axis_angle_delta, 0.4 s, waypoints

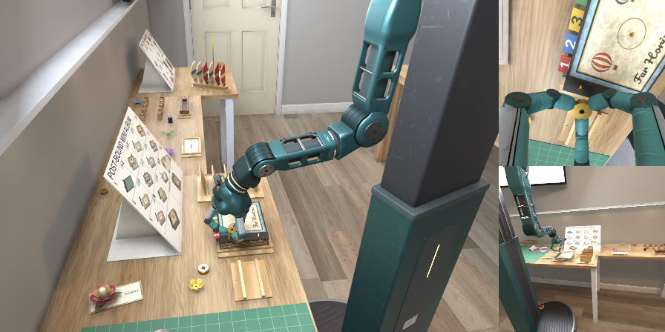R 174 322 52, 0 0 -100, -53 -85 0, 19, tips 0 -19 135, 15 9 135, -15 9 135. Base. Camera -493 643 709, 75 -42 -52, -48 -88 1

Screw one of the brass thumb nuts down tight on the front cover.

position: 1.4 0.1 -1.8; rotation: 0.16 -0.36 0.92 1.8; gripper: 0.4; thumb: 0.0 0.6 -0.3; index: -0.9 -0.8 -0.7; middle: 0.8 -0.9 -0.7
base: 0.0 0.0 0.0
